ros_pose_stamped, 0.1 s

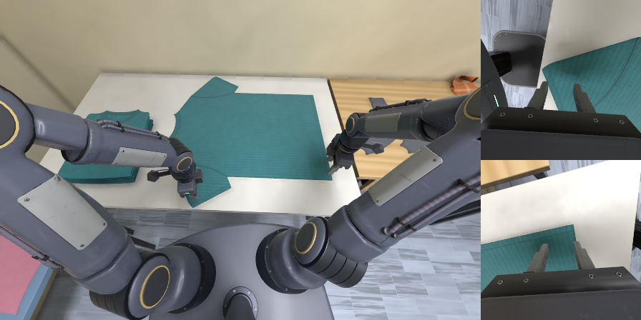R 348 -393 63, 0 0 -100, -95 30 0, 46. L 317 117 62, -1 0 -100, 100 1 -1, 46. Base. Camera 39 -10 689, 51 -7 -86, -13 -99 0
right_pose: {position: {x: 0.3482, y: -0.3925, z: 0.0627}, orientation: {x: -0.590, y: 0.808, z: 0.002, w: 0.002}}
right_gripper: {position: 0.0458}
left_pose: {position: {x: 0.3169, y: 0.1174, z: 0.0617}, orientation: {x: -0.705, y: -0.709, z: 0.002, w: 0.002}}
left_gripper: {position: 0.0460}
base: {forward: 0.0000, left: 0.0000, turn_left: 0.000}

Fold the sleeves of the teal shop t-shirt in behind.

right_pose: {position: {x: 0.3481, y: -0.3939, z: 0.0458}, orientation: {x: -0.621, y: 0.784, z: 0.002, w: 0.002}}
left_pose: {position: {x: 0.3169, y: 0.1180, z: 0.0462}, orientation: {x: -0.738, y: -0.674, z: -0.001, w: -0.001}}
